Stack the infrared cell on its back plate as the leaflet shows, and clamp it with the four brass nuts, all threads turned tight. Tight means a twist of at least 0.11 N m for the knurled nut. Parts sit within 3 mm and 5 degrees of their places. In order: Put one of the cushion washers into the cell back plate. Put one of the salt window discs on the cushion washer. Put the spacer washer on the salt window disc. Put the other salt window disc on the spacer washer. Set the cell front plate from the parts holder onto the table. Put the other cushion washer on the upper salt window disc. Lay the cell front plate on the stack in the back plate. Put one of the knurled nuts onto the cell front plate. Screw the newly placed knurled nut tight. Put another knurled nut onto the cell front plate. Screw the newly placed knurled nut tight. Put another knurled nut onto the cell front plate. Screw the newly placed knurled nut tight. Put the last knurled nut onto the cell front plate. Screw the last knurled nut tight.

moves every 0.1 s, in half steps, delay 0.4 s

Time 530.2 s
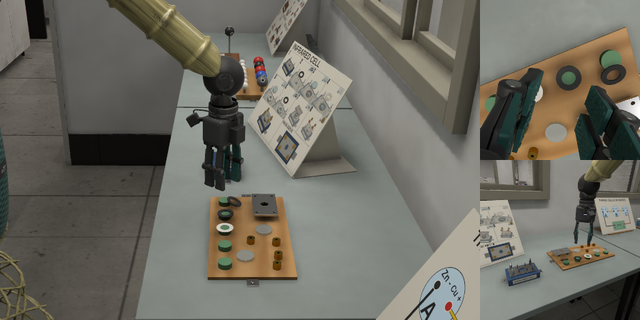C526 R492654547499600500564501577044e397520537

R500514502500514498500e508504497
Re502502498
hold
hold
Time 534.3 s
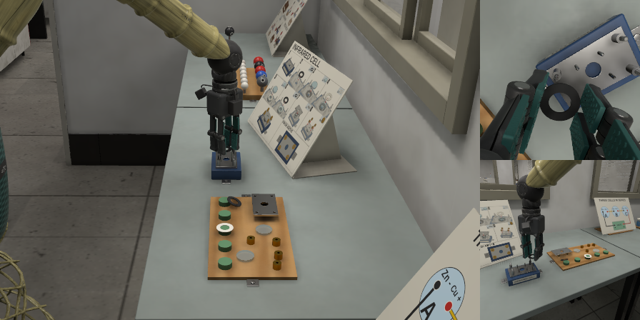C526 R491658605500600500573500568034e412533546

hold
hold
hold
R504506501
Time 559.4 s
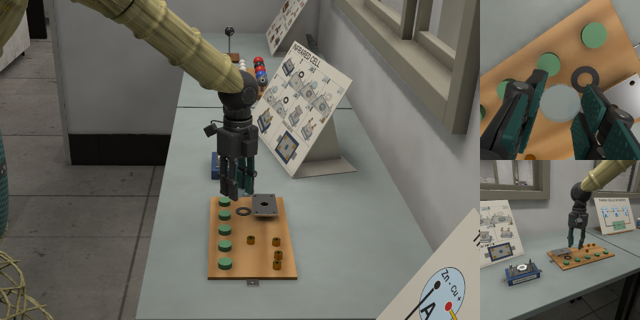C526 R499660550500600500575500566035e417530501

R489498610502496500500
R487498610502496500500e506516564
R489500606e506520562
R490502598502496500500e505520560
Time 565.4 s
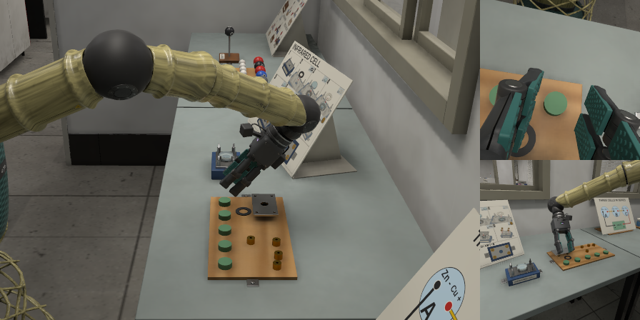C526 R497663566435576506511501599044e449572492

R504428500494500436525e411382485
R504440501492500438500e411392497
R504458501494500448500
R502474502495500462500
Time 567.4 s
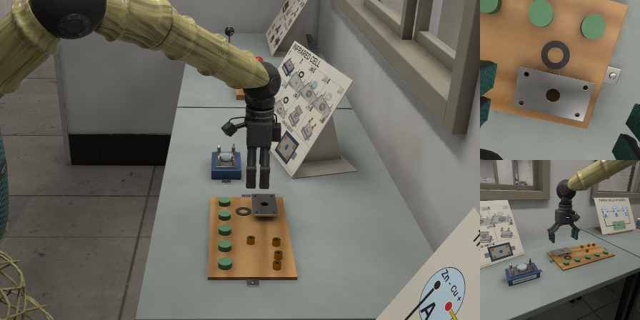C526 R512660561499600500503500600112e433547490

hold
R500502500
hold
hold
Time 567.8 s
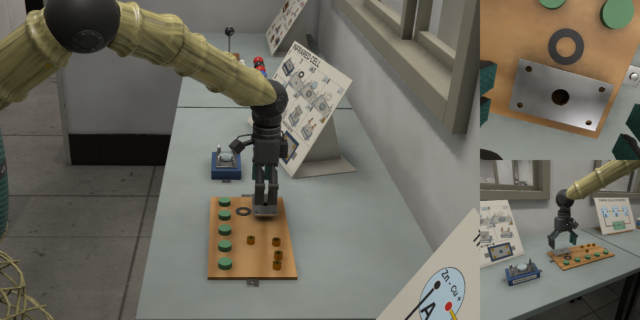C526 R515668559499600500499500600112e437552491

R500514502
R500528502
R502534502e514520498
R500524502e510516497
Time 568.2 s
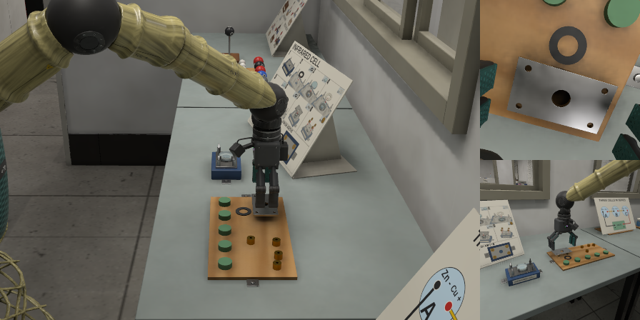C526 R516670559500600500497500600112e437552491

R498514500e506508499
R498506500e502502500
R500502500
hold
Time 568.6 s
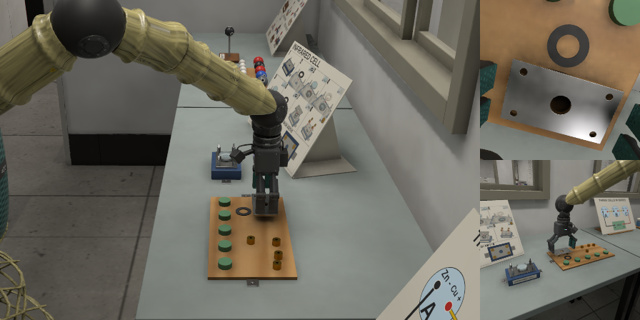C526 R516674560500600500497500600112e439555491

R500500500500500500480
hold
hold
hold
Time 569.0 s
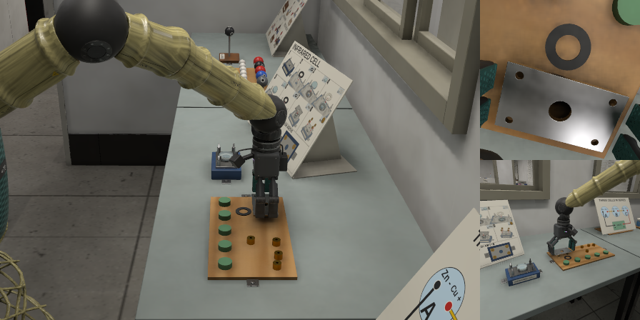C526 R516676560500600500497500600112e440556491

hold
hold
R500488500500500500490
R508476501
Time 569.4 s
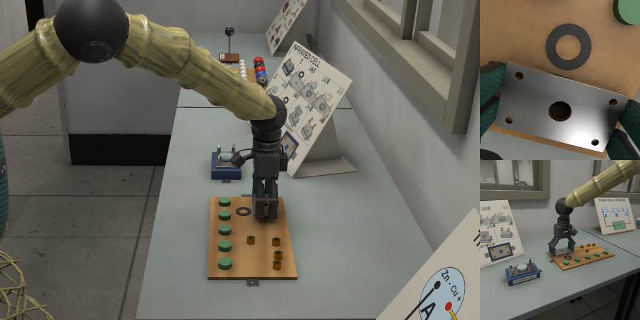C526 R516677560500600500497500600100e440556491

R534474502
R563482500
R587494499
R595500500e538558528
R585508502e540562527
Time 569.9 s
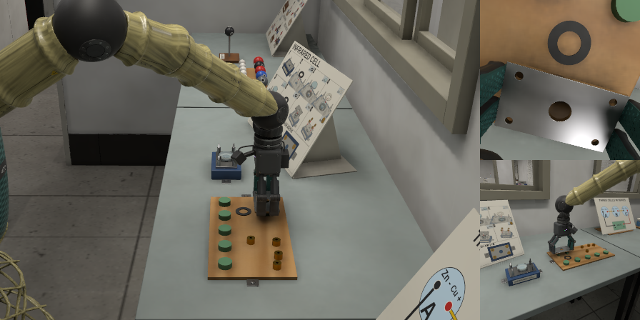C526 R517674560500600500497500600100e439555491

R571516501500502498500
R543528503
R514536502
R500530500
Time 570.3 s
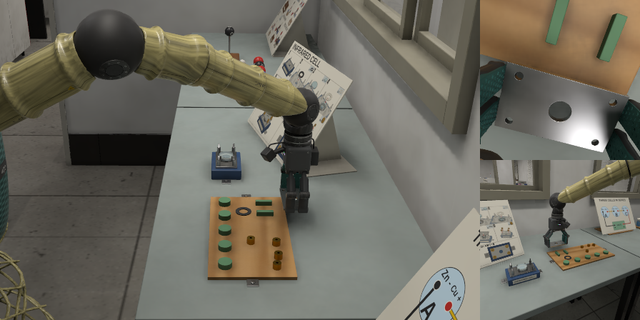C526 R533672560499600500497500600100e445564496

R498518500
R500508500
R500506500500500500510
R500502500500500500507
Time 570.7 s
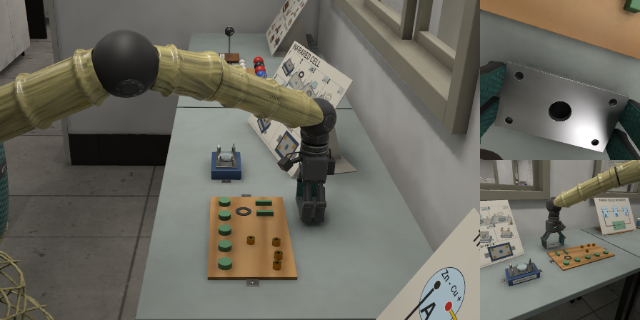C526 R543679560499600500498500600100e451574500

R498502500
hold
hold
hold
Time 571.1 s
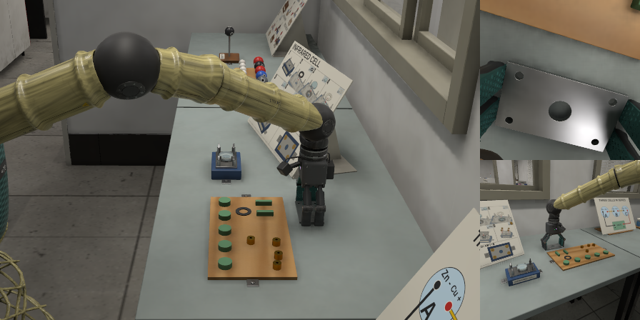C526 R543681560500600500498500600105e451575500

R500486500
R498470500
R492444501e487472490
R482430500e478458483
R449438496e464440472
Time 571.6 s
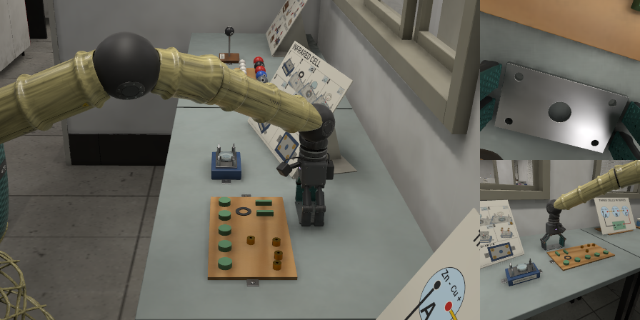C526 R543682560500600500498500600107e451575500

R415456494500500500460e453426463
R397472495500500500460e449426460
R397482495500500502460e451434462
R405496496500500502460e458448471
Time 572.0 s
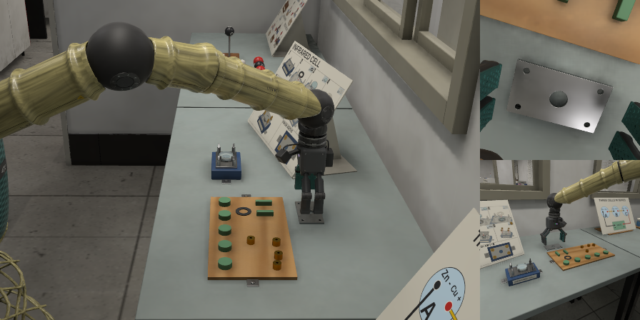C526 R542673560500600500498500600107e448569498

R417500494500500502479e465458476
R431504496e474470481
R445506497
R464508498
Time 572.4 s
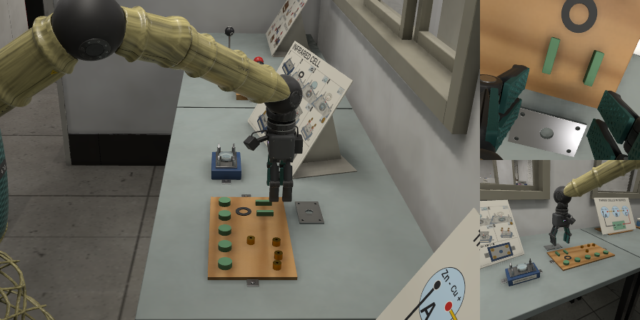C526 R521665559501600500498500600063e438554490

R480508498
R490504501
hold
hold
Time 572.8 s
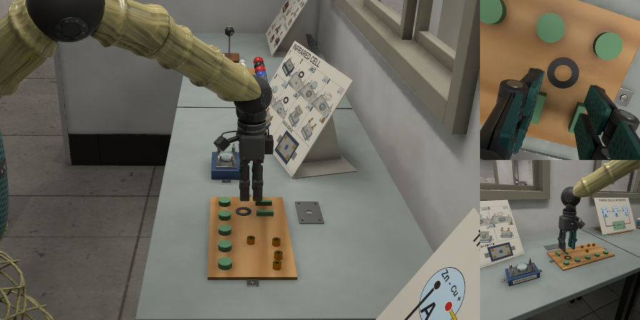C526 R506665557501600500498500600042e431546486

R500500500
R500506500
R500530500
R500552500
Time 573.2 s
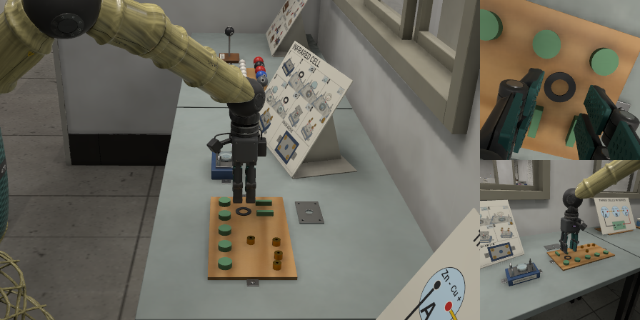C526 R503666557500600500498500600042e430545486

R500550500
R500530500e512516503
R498514500
R498508500
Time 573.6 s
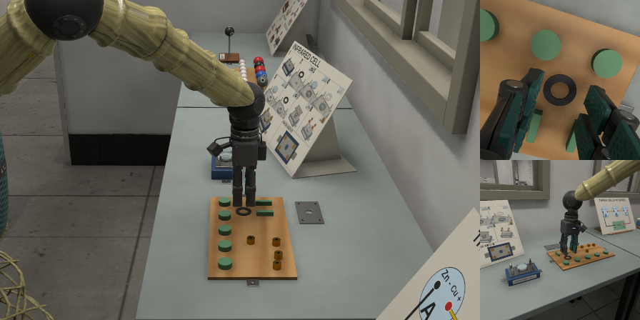C526 R503670557500600500498500600042e431546486

hold
hold
R501504506
R499504512
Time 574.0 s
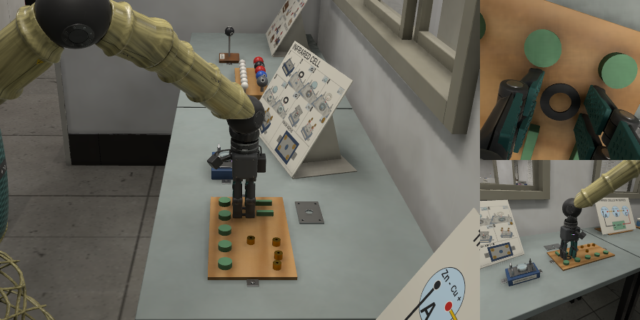C526 R503676557500600500498500600042e434549487

R499504524
R500504532
R501504538
R499504542
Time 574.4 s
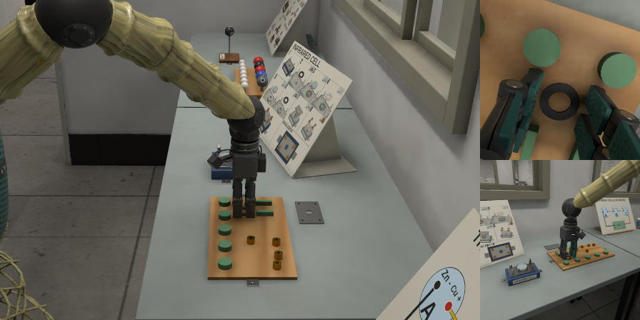C526 R503676557500600500498500600043e434549488

R499504542e509508525
R499504542e509510521
R501504538
R500504534
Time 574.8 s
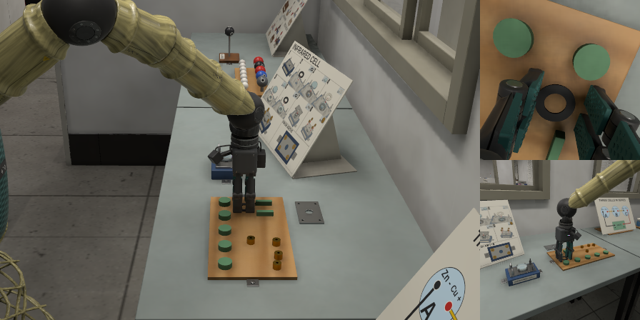C526 R503676564500600500498500600043e435549493

R500504530
R501504526
R503504522
R502504518
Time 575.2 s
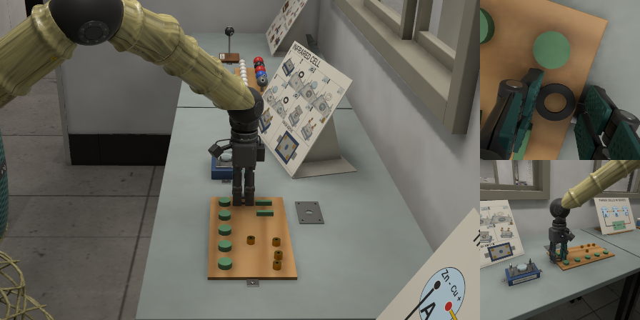C526 R503676572499600499498501600043e436551499

R501504512
R499504508
R499504506
hold
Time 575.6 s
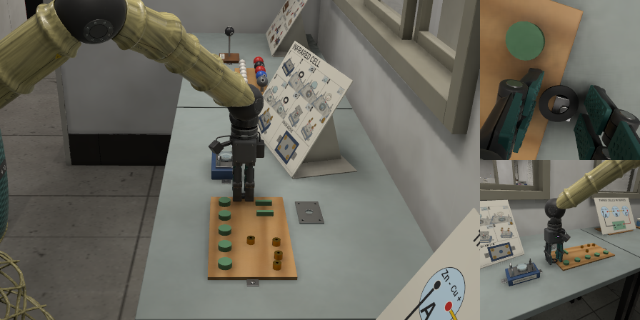C526 R503676577499600499498501600043e437551503

R500502500
R500498498
R500490498
R500480498
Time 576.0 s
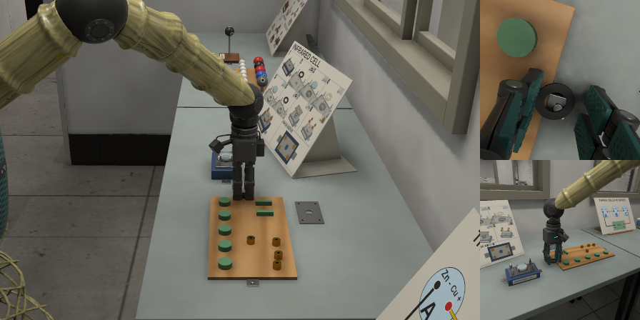C526 R503676579500600499498501600043e437551504

R500474500
R500474500e495492489
R500482500
hold
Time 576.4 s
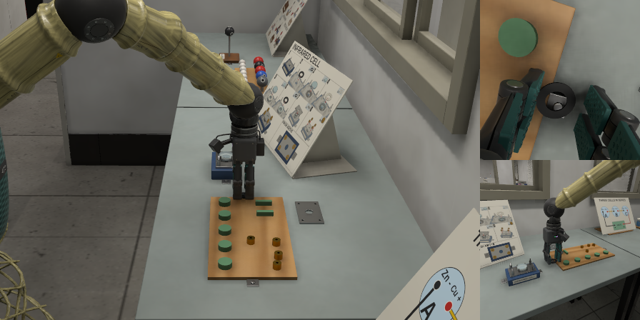C526 R503675578500600500498500600042e437551504

hold
hold
R502500502486498500503
R502502504474498499500
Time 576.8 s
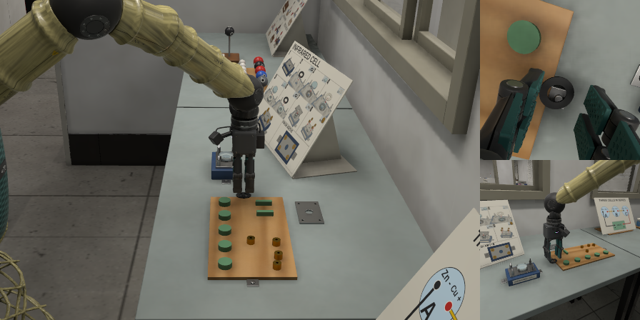C526 R503671578500600500498500600042e436549502

R501512506480500498500
R500524500492500499500
R501528492
R500524496
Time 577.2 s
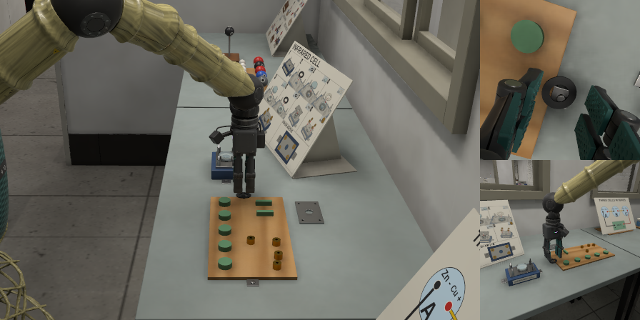C526 R504671578500600494497506600045e435549505

R498514502
R498506500
R500502498
hold
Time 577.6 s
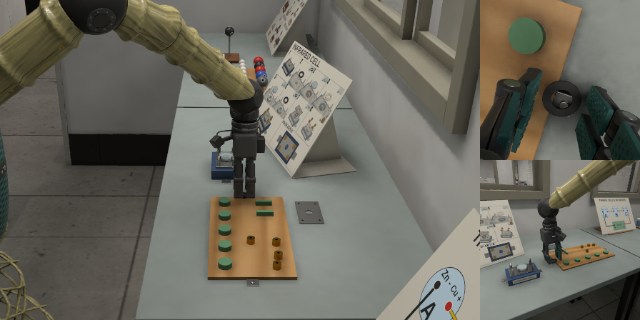C526 R504676578500599488497512599045e436550513

R500500502500500500486
hold
hold
hold
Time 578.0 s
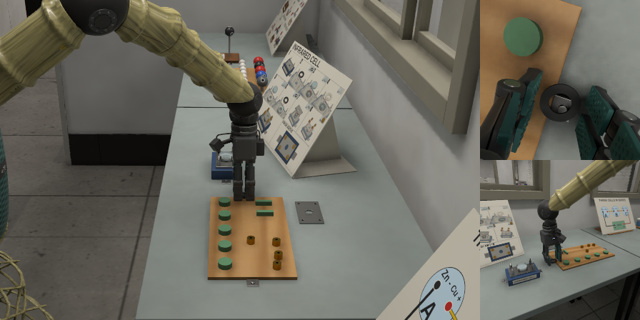C526 R504677578501599488497512599045e436550513

hold
R500502500500500500497
hold
hold
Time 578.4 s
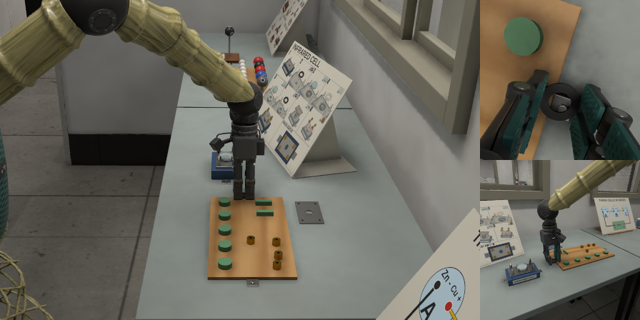C526 R504677578500599487497513599034e436550514

R500488500
R498472502e492490487
R495448511502492500500
R493432525504482500500
R484436554504470500500
R476452580506462501500e496496513
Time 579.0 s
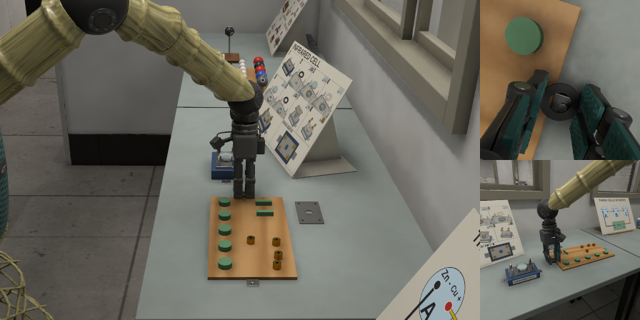C526 R504676578500599487497513599034e436550514

R471468596506460501500e507508521
R472480598506458503500
R475490592506458503500
R477498579506458503500
